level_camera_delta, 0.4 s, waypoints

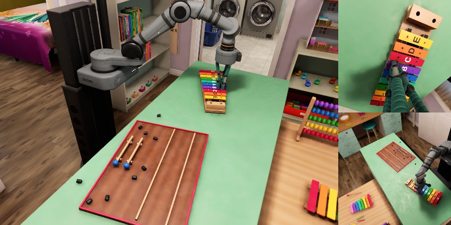R 281 611 1101, 0 100 -1, -59 -1 -81, 12. Base. Camera 665, 1 58 81, 100 -2 0

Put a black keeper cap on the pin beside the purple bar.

R500498500500500500495 B500499500
